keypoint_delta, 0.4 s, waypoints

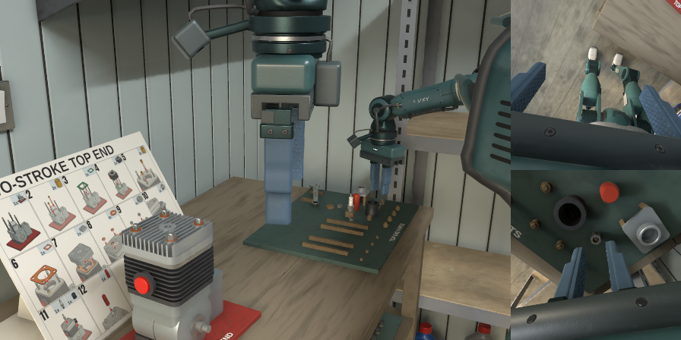R 321 448 1307, 0 100 0, -55 0 84, 24. L 28 158 465, 0 100 0, 17 0 99, 110. Base. Camera 516, 0 29 96, 100 0 0

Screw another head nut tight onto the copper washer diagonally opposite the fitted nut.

R500538499499499501499499501 L500500500 B500500500
